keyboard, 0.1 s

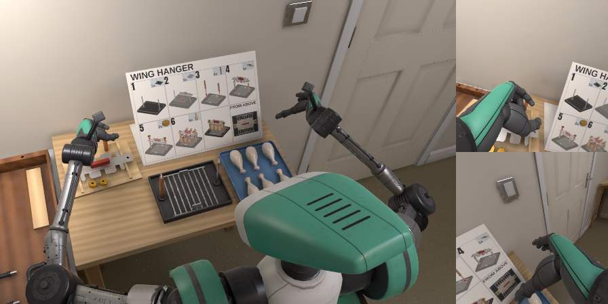R 266 958 1020, -60 65 47, 62 1 79, 96, tips 15 -12 123, 21 106 124, 4 106 125, -13 107 122, -28 104 102. L -264 997 910, 52 64 56, 73 0 -68, 16, tips 15 -25 124, 15 -68 125, 6 -44 74, -10 -40 66, -21 -39 59. Base. Camera 1166, 6 76 65, 100 -8 0

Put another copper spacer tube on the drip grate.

L> a11 f6 w15 q1
